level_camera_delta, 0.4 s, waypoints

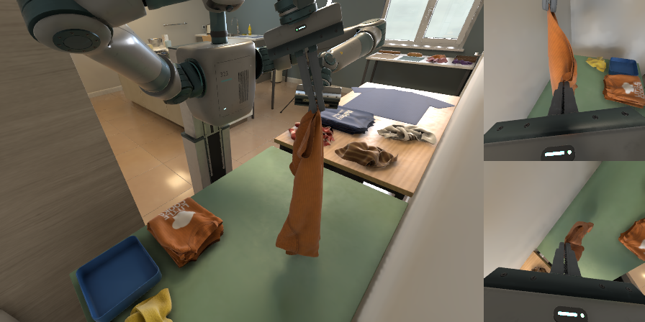R 153 176 451, 32 94 -7, -92 33 20, 3. L 183 314 560, -28 56 -78, -95 -2 32, 3. Base. Camera 699, -2 57 82, 100 4 0

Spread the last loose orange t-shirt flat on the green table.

R490520505500489495503 L541448535522514486497
